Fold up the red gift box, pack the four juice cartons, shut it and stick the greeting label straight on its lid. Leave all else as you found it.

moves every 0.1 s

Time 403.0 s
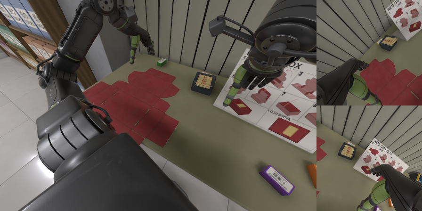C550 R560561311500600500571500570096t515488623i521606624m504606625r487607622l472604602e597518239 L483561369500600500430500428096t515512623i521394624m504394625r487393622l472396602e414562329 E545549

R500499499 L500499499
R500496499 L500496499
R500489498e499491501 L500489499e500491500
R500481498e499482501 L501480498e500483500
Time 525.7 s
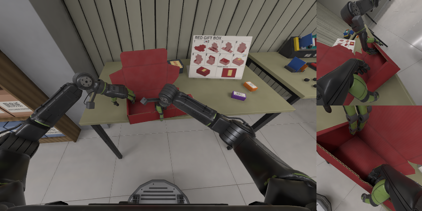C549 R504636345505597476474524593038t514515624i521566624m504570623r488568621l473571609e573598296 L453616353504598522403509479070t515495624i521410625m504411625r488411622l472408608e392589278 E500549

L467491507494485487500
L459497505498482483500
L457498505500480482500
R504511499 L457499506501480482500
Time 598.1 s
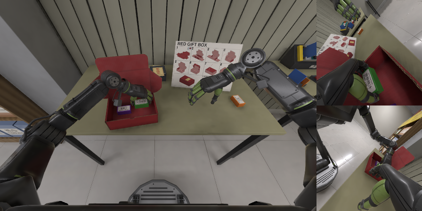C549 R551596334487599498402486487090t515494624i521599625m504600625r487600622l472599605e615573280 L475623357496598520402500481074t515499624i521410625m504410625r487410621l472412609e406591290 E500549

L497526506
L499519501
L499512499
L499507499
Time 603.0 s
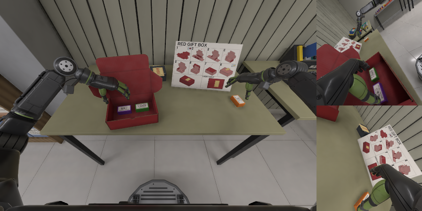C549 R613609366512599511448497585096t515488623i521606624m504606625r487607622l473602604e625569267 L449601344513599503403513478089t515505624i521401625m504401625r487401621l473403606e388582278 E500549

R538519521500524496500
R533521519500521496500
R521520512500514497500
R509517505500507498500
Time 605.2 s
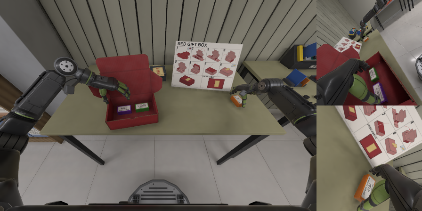C549 R628633374521598503482500598096t515488623i521606624m504606625r487607622l473602604e619577274 L449601344513599503403513478089t515505624i521401625m504401625r487401621l473403606e388582278 E500549

L499499499
hold
R500498499
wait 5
R500498499
hold
hold
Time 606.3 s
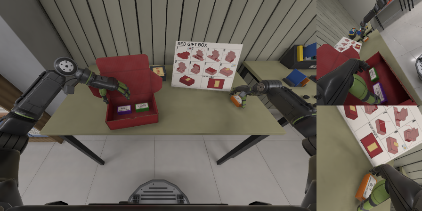C549 R628634374521598503482500598096t515488623i521606624m504606625r487607622l473602604e618578274 L449601344513599503403513478089t515505624i521401625m504401625r487401621l473403606e388582278 E500549

hold
Rt500504501i500495501m500495500r500495500l499495503
hold
Rt500504501i500498501m500495500l500495502
Rt500507501i500494500m500495500r500496500l500495502
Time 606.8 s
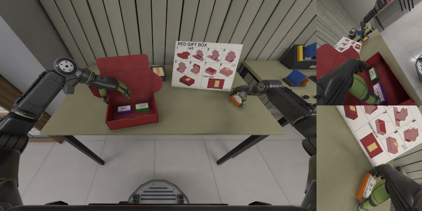C549 R628634374521598503482500598094t515492624i521602625m504601625r487602622l473594607e618578274 L449601344513599503403513478089t515505624i521401625m504401625r487401621l473403606e388582278 E500549

Rm500495500r500496500l500495502
Rt500505500i500495500m500495500r500496500l499494501
Rt500503500i500496500m500495500r500496500l500495501
Rt500503500i500495500m500495500r500496500l500497500
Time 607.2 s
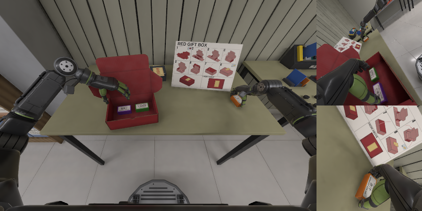C549 R628634374521598503482500598080t515499625i521594626m504594625r488596622l473584611e618578274 L449601344513599503403513478089t515505624i521401625m504401625r487401621l473403606e388582278 E500549

Rt500504500m500495500r500496500l499501499
Ri500496500m500495500r500496500l499503498
Rt500499500i500501500m500495500r500496500l499503498
Rt500503500i500498500m500499500r500493500l499506498
Rt500509501i500496500
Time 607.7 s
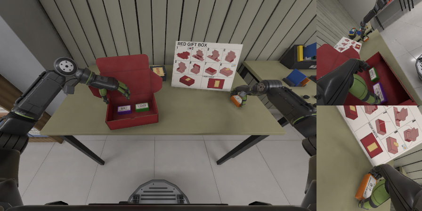C549 R628634374521598503482500598077t515498624i521592625m504590625r488590622l474583611e618578274 L449601344513599503403513478089t515505624i521401625m504401625r487401621l473403606e388582278 E500549

Rt500514501i500494501m500499500
Rr500499500
Rt500513501i500493501m500497500l499503499
Ri500493500
hold
Rt499511500
R499494499 L493495498
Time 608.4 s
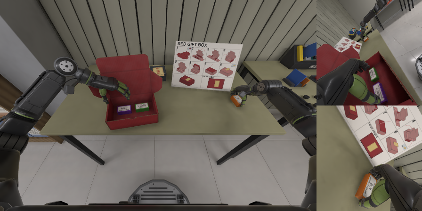C549 R628634374521598503482500598074t515501625i521590626m504590625r487590622l473584611e618578274 L449601344513599503403513478089t515505624i521401625m504401625r487401621l473403606e388582278 E500549

R499484499 L482488497
R494474497501499500500 L469479495
R484468494500497500500 L458469491500499500500
R469470491500492500500 L455461485
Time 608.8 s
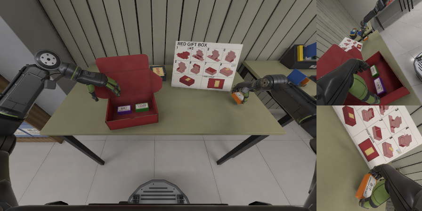C549 R625625373521598504480500598074t515501624i521590626m504590625r487590622l473584611e621575272 L437593342513599504404514477089t515505624i521401625m504401625r487401621l473403606e383578274 E500549

R452477488500487500500e507492492 L460456478
R443485485500485500500e505494494 L472458475e486479487
R439487484500484500500 L486463474e489482488
R440488484500484500500 L495475480e493487492
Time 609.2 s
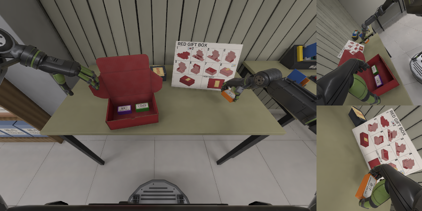C549 R602617368520598509460500591074t515501624i521590626m504590625r487590622l473584611e624572270 L425575332513599504404514477089t515505624i521401625m504401625r487401621l473403606e377569268 E500549

R439489485499484501500 L499488490e497495496
R439489485499484501500 L500497497
R438490485500483500500
R439490485500484500500
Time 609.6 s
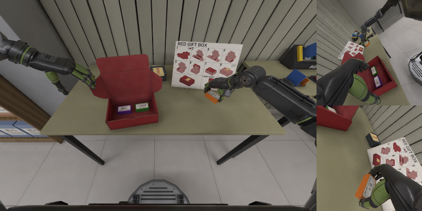C549 R575613361517598513438500578074t515501624i521590626m504590625r487590622l473584611e621573273 L425572329513599504404514477089t515505624i521401625m504401625r487401621l473403606e376568266 E500549

R439490485500484501500
R439491485500484501500
R440492485500484500500
R439492485500484500500e477502525
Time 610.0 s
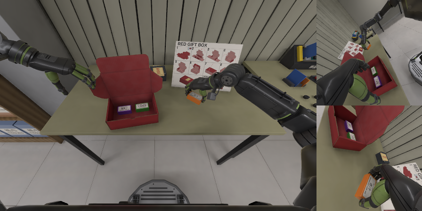C549 R547609356513598517421500561074t515501624i521590626m504590625r487590622l473584610e614576282 L425572329513599504404514477089t515505624i521401625m504401625r487401621l473403606e376568266 E500549

R439493485500484500500e474501526
R439493485500484500500
R439494485500484501500
R439494486500484501500 L501498499
